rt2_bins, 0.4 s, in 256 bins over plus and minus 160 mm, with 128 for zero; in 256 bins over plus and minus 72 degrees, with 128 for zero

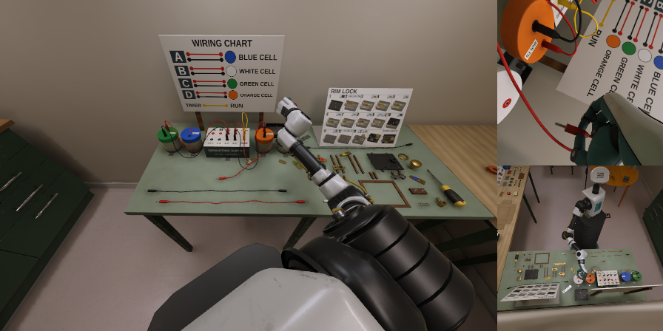R 537 -587 231, 35 -89 -30, 93 36 1, 0, tips 17 36 105, 19 55 107, 6 44 63, -10 42 56, -22 42 51. Base. Head -32 50. Camera 60 -48 657, 54 -34 -77, -54 -84 0

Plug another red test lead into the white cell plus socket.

0 128 127 105 127 128 128 254 128 128 128 128 128 128 128 128 128 128 128 128 128 128 128 128 128 128 128 128
